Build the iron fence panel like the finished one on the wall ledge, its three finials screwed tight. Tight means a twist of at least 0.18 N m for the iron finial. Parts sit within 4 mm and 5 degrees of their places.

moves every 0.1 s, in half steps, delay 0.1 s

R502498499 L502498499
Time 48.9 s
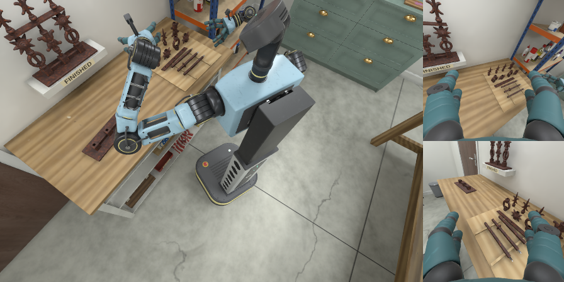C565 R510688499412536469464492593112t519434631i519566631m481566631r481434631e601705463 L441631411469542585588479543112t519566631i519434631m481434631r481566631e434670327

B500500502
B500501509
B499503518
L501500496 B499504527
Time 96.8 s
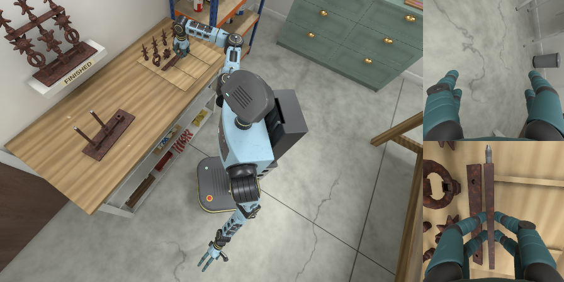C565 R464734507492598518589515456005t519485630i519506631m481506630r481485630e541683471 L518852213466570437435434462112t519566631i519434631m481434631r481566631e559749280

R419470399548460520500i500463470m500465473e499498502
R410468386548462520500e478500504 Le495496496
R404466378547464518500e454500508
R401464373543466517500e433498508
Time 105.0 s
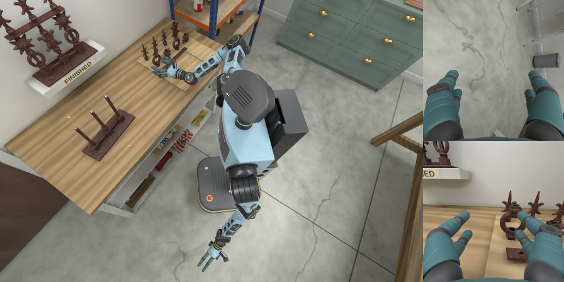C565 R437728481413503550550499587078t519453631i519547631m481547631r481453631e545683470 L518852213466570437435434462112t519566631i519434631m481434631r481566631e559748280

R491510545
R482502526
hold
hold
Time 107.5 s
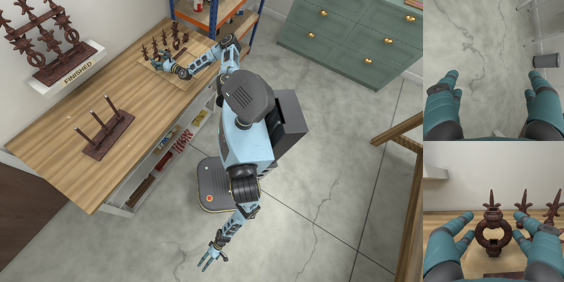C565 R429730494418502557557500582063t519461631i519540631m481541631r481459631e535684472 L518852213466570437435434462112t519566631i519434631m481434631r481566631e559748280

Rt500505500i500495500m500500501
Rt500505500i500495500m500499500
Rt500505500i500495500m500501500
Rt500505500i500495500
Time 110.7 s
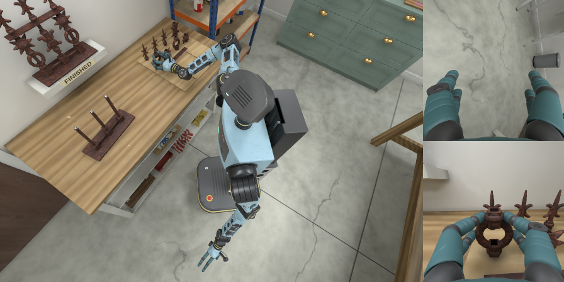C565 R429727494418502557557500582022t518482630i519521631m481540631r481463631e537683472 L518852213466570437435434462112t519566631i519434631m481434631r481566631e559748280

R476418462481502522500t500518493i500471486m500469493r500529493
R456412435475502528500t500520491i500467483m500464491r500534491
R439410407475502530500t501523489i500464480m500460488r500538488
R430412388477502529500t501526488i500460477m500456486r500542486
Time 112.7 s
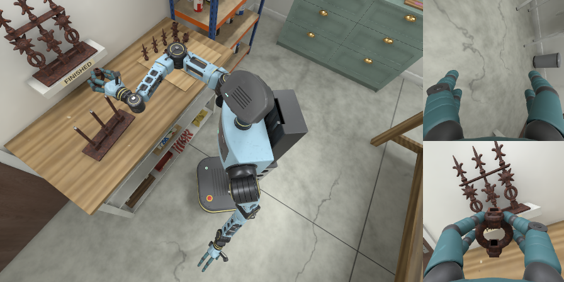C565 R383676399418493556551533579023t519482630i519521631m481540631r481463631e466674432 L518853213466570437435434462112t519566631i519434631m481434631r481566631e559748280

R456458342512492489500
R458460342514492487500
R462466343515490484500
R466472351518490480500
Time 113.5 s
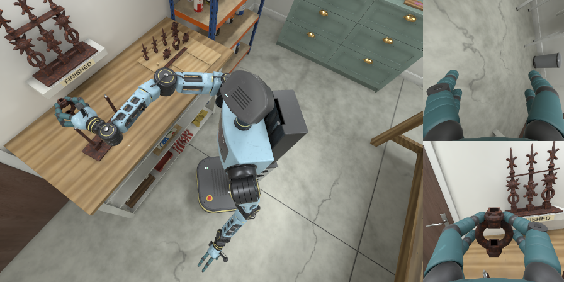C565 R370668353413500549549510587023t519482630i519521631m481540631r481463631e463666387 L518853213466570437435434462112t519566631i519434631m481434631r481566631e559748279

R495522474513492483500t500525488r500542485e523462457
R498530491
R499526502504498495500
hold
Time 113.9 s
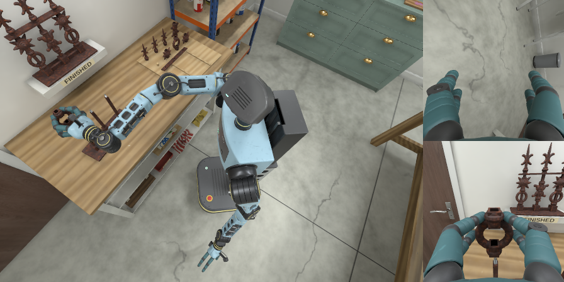C565 R369672348411504546546500589023t518482630i519521631m481540631r481463631e466662382 L518853213466570437435434462112t519566631i519434631m481434631r481566631e559748279

R501506502
hold
hold
hold
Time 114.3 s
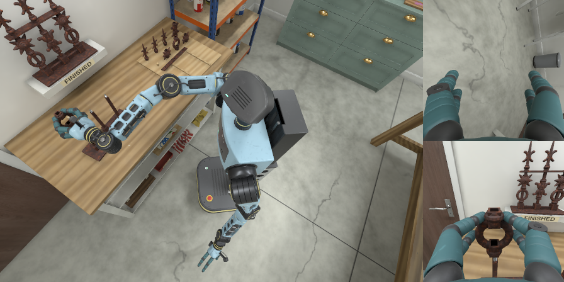C565 R369674348411504546546499589023t518482630i519521631m481540631r481463631e466662382 L518853213466570437435434462112t519566631i519434631m481434631r481566631e559748279

hold
hold
R503498505
R504498507
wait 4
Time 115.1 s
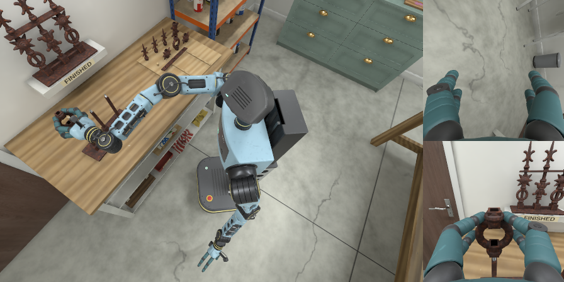C565 R369674348411504546546499589023t518482630i519521631m481540631r481463631e466662383 L518853213466570437435434462112t519566631i519434631m481434631r481566631e559748279

R503506505
R503514505499502502500
R503522505t500524489m500456485
R503528503
R503530503
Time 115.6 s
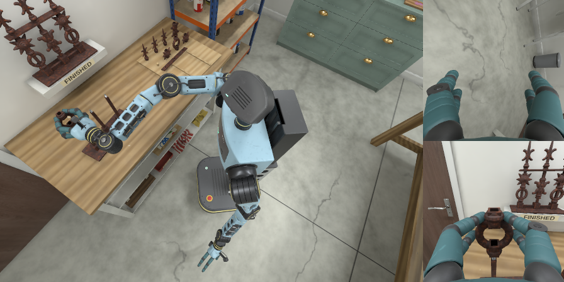C565 R369676349412504547547499588023t518482630i519521631m481540631r481463631e465664382 L518853213466570437435434462112t519566631i519434631m481434631r481566631e559748279

R503530503
R503522503
hold
hold
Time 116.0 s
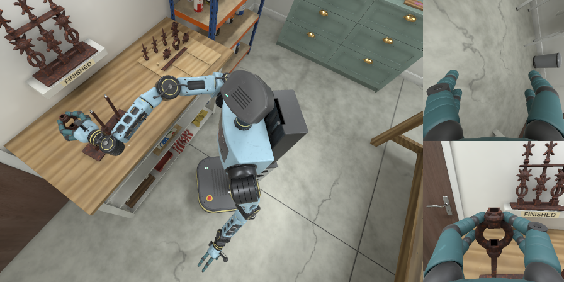C565 R369681349412503547547499588023t518482630i519521631m481539631r481463631e465665382 L518853213466570437435434462112t519566631i519434631m481434631r481566631e559748279

hold
hold
R501516502
R501536502
R501558502
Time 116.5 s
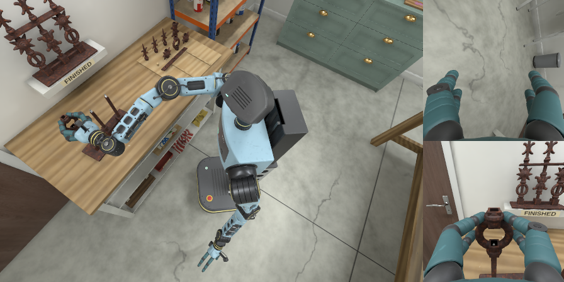C565 R369682349412503547547499588023t518482630i519521631m481539631r481463631e464667382 L518853213466570437435434462112t519566631i519434631m481434631r481566631e559748279

R503572503
R503580503
R503584503
R503586503
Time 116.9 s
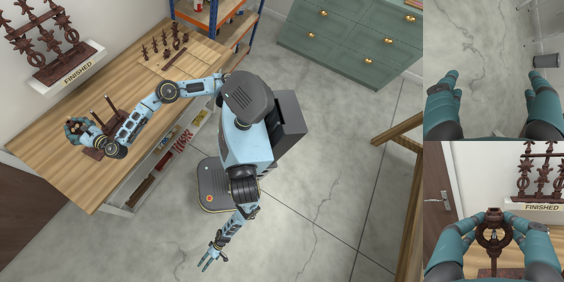C565 R369694349412503547547499588023t518482630i519521631m481539631r481463631e464673381 L518853213466570437435434462112t519566631i519434631m481434631r481566631e559748279

R503586503
R503586503
R504584501
R504576501
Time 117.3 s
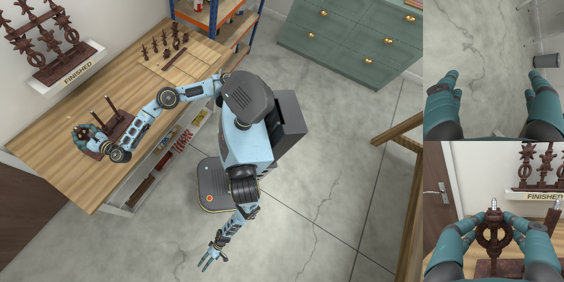C565 R369707349412503547547499588023t518482630i519521631m481539631r481463631e464682379 L518853213466570437435434462112t519566631i519434631m481434631r481566631e559748279

R504566501
R503552503
R503540503t500518493i500469485m500466492r500533491
R503526503t500506498i500489496m500488499r500512499
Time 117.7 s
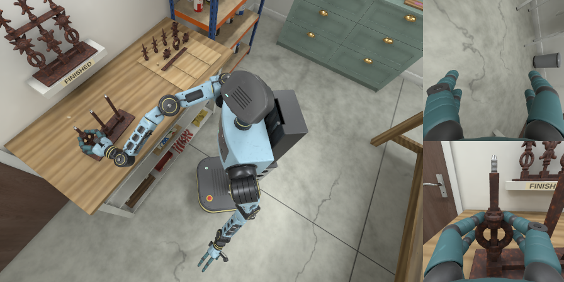C565 R369718349412503547547499588023t518482630i519521631m481540631r481463631e465689376 L518853213466570437435434462112t519566631i519434631m481434631r481566631e559748279

Rt500499500i500501500m500501500r500499500
Rt500497500i500503500m500503500r500497500
Rt500496500i500504500m500505500r500496500
Rt500476500i500522500m500516500r500484500
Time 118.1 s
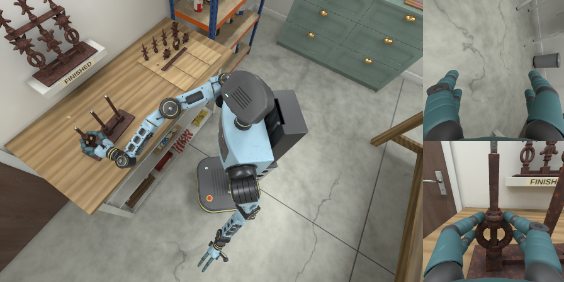C565 R369721349412503547547499588029t518479631i519524631m481542631r481460631e466690376 L518853213466570437435434462112t519566631i519434631m481434631r481566631e559748279

Rt500472500i500526500m500518500r500480500
Rt500480500i500520500m500510500r500488500
Ri500509500m500500499r500499500
Ri500502500m500493500r500507500
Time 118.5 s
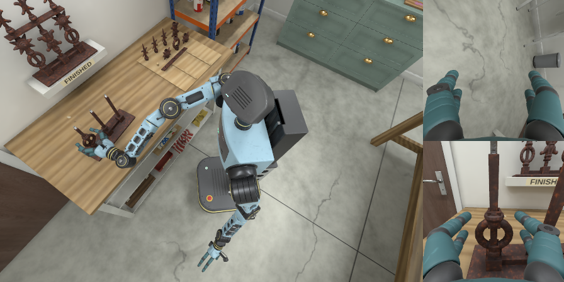C565 R369721349412503547547499588077t518453631i519547631m481557631r481443631e466690376 L518853213466570437435434462112t519566631i519434631m481434631r481566631e559748279

Rm500491500r500508500
hold
hold
hold
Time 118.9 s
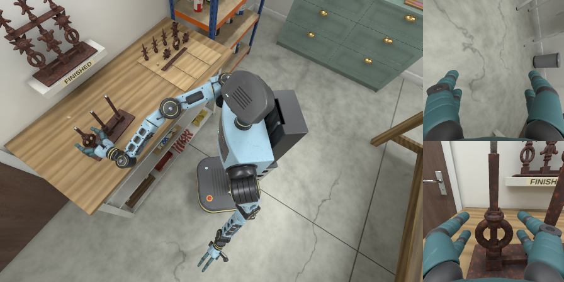C565 R369721349412503547547499588079t518452631i519547631m481548631r481451631e466690376 L518853213466570437435434462112t519566631i519434631m481434631r481566631e559748279

Rr500501500
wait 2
R521496492
R543496481
R566496473496502499500
R580498475493504496500
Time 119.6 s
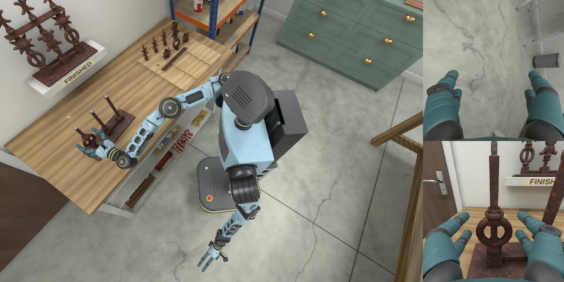C565 R373721347412504547547499588079t518452631i519547631m481548631r481452631e465688377 L518853213466570437435434462112t519566631i519434631m481434631r481566631e559748279

R588504507488508492500
R589510545484510491500
R584516591484512491500
R578520625484512491500
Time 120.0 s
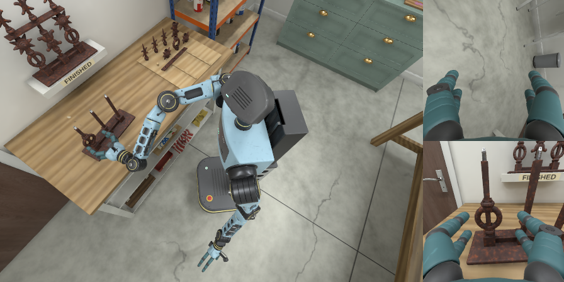C565 R386722348413510549549503587079t518452631i519547631m481548631r481452631e461682386 L518853213466570437435434462112t519566631i519434631m481434631r481566631e559748279

R572520646488512492500
R567520657490510493500
R566518661493510496500
R565514663
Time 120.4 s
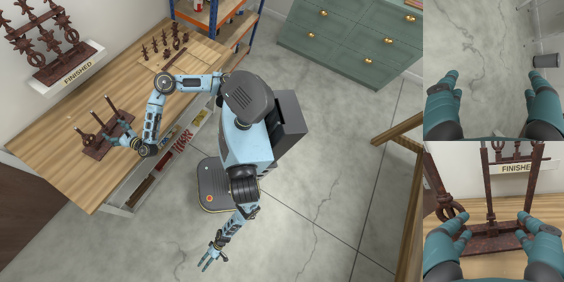C565 R397725369416517552553507584079t518452631i519547631m481548631r481452631e460677408 L518853213466570437435434462112t519566631i519434631m481434631r481566631e559748279

R565512663496508499500
R567510663
R570508662500506500500
R572506660502506501500e566494638
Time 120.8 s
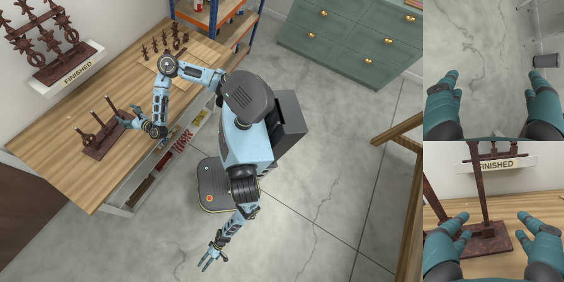C565 R406727395417518553555508583079t518452631i519547631m481548631r481452631e465673429 L518853213466570437435434462112t519566631i519434631m481434631r481566631e559748279

R575504657504506501500e587522646
R576502653506506502500e613546656
R577500645505504504500e636558650
R575496636507504504500e657560633
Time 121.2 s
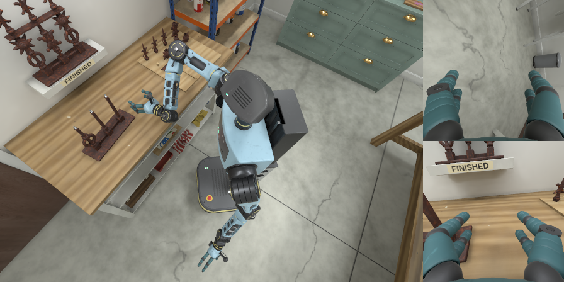C565 R418728419418517555557507582079t518452631i519547631m481548631r481452631e481678453 L518853213466570437435434462112t519566631i519434631m481434631r481566631e559748279

R574492626508502507500e670556610
R572490619508502507500e681546588
R570488616510502507500e683532566
R571486614511502505500e676510545
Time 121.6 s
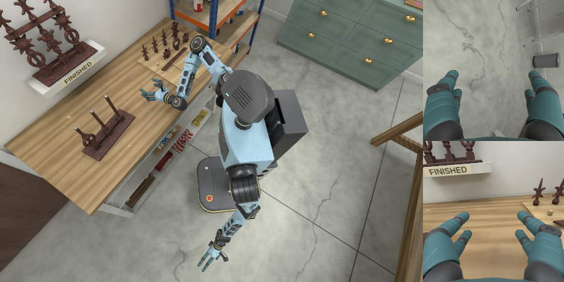C565 R429727438418514556557506582079t518452631i519547631m481548631r481452631e508686469 L518852213466570437435434462112t519566631i519434631m481434631r481566631e559748279

R573486615511502505500e672486525 Le499500502
R577484616511500505500e666466509
R579482621512500508500
R580480619512500508500
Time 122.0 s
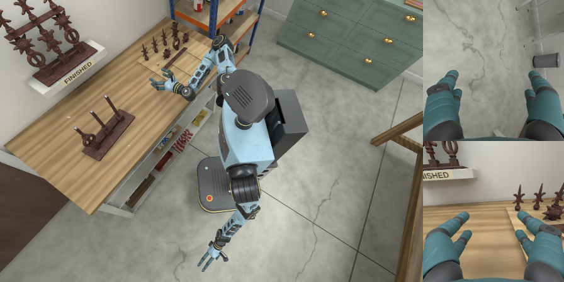C565 R440726457418509557558503582079t518452631i519547631m481548631r481452631e535683472 L518852213466570437435434462112t519566631i519434631m481434631r481566631e559748279

R572484602511500505500
R558488579509500505500
R537492550
hold
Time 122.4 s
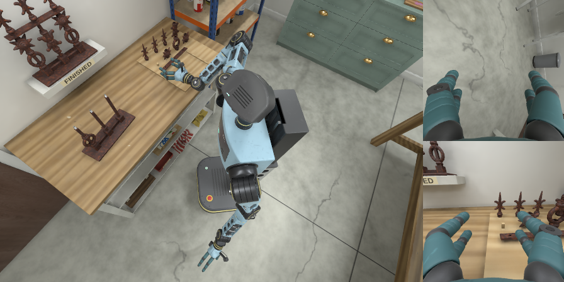C565 R451723472418503557557501582079t518452631i519547631m481548631r481452631e551675468 L518852213466570437435434462112t519566631i519434631m481434631r481566631e558748279

hold
hold
hold
hold
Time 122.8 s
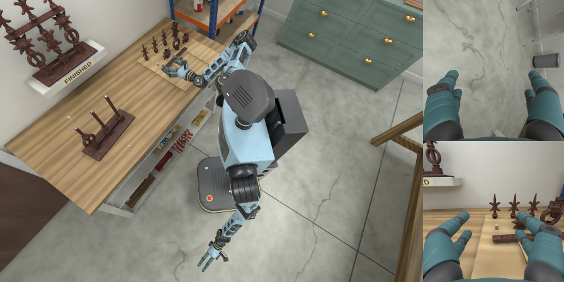C565 R452723474418502557557501582079t518452631i519547631m481548631r481452631e552675468 L518852213466570437435434462112t519566631i519434631m481434631r481566631e558748279

hold
hold
R497500495
hold
R497500495
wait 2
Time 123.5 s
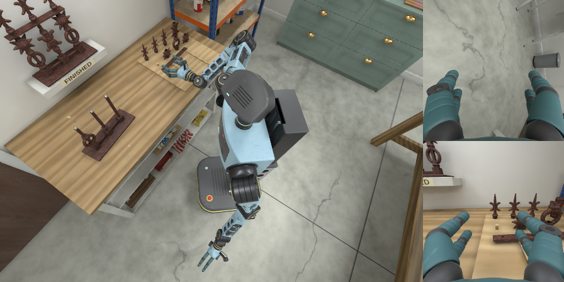C565 R452723474418502557558501582079t518452631i519547631m481548631r481452631e551675468 L518852213466570437435434462112t519566631i519434631m481434631r481566631e558748279

hold
B499499500
B496491500
B490479500
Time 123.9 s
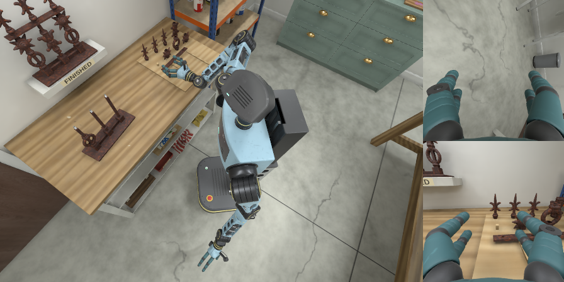C565 R452722474418502557557500582079t518452631i519547631m481548631r481452631e552675469 L519853214466570437435434462112t519566631i519434631m481434631r481566631e559748281

B484467500
B478457500
R504502507500500500500 B475449500
B473446500
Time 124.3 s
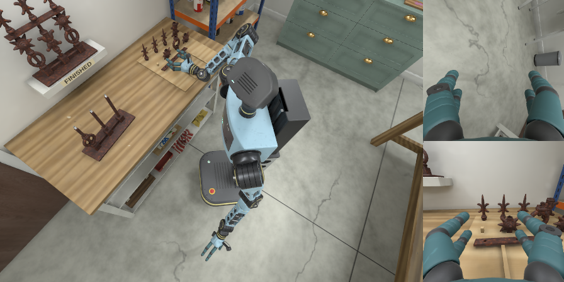C565 R459723493418502558558500582079t518452631i519547631m481548631r481452631e558675487 L525853232466570437435434462112t519566631i519434631m481434631r481566631e566748299

B473446500
B474449501
B478455501
B483465500
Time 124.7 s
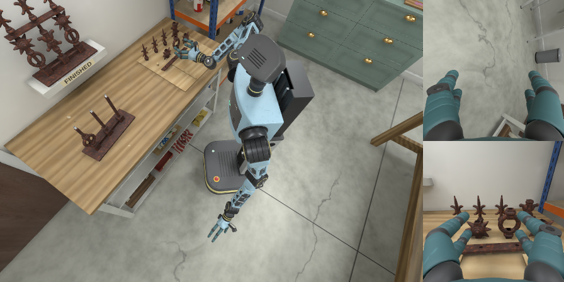C565 R467723517418502557557501582079t518452631i519547631m481548631r481452631e566675511 L534852256466570437435434462112t519566631i519434631m481434631r481566631e574748322

B488476500
B494489500
hold
hold
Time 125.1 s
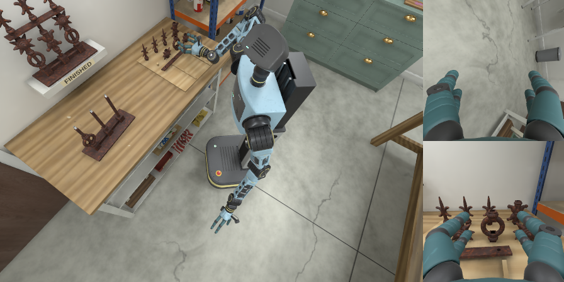C565 R470723523418502557557500582079t518452631i519547631m481548631r481452631e569675517 L536852262466570437435434462112t519566631i519434631m481434631r481566631e576748328

hold
hold
hold
hold
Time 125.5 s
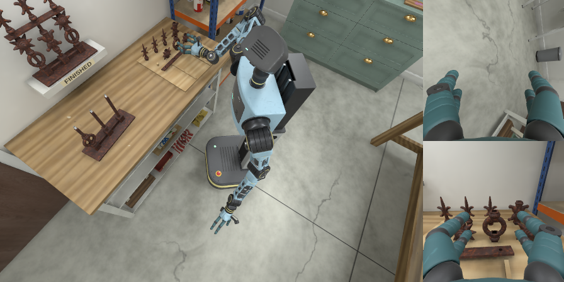C565 R469723523418502557557500582079t518452631i519547631m481548631r481452631e569675517 L536852262466570437435434462112t519566631i519434631m481434631r481566631e576748328

hold
R493508504502498501500
R482518511503498503500
R471532521505496504500
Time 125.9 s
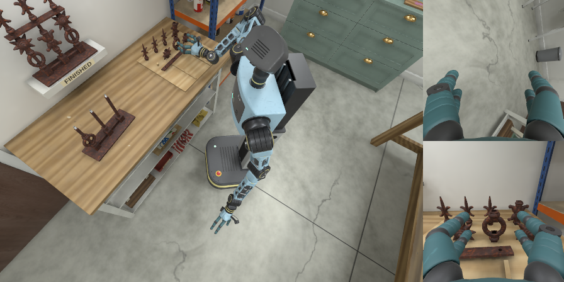C565 R468724524418501557557500582079t518452631i519547631m481548631r481452631e568676518 L536852262466570437435434462112t519566631i519434631m481434631r481566631e576748328

R466540525
R472536519500500500500
R480524511497502497500
R480512513
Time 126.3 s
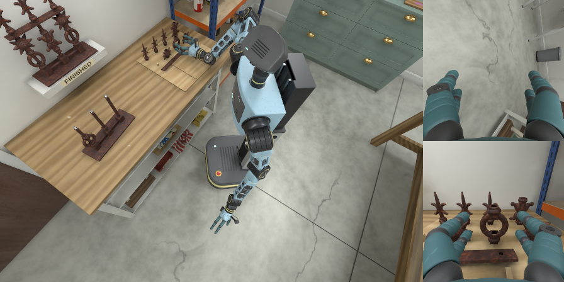C565 R464729527417500556556500583079t518452631i519547631m481548631r481452631e561678520 L536852262466570437435434462112t519566631i519434631m481434631r481566631e576748329

R471504521497502497500
R461502526
R459500528
R469498520
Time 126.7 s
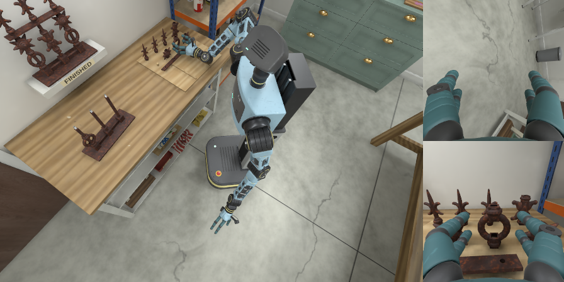C565 R458730531418501557557500582079t518452631i519547631m481548631r481452631e557680520 L536852262466570437435434462112t519566631i519434631m481434631r481566631e576748329

R482498511
hold
Rt500505500i500496500m500496500r500504500
hold
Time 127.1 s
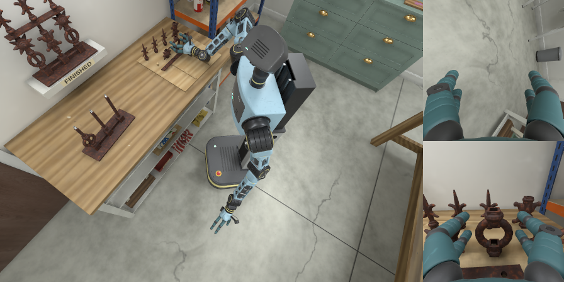C565 R456730532418502557557500582077t518453631i519547631m481547631r481453631e556680521 L536852262466570437435434462112t519566631i519434631m481434631r481566631e576748329

Rt500505500m500496500r500504500
Rt500505500i500496500m500495500r500504500
Rt500505500i500496500r500505500
Rt500505500i500496500m500495500
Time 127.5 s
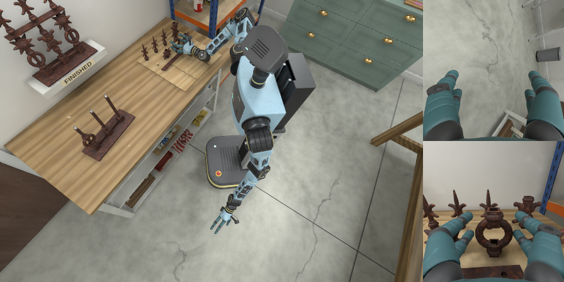C565 R456730533418502557557500582066t518460631i519542631m481542631r481458631e556680521 L536852262466570437435434462112t519566631i519434631m481434631r481566631e576748329

Rt500505500i500496500m500495500r500505500
Rt500505500i500496500m500501500r500500499
Rt500505500i500496500m500501500r500499500
Rt500505500i500495500
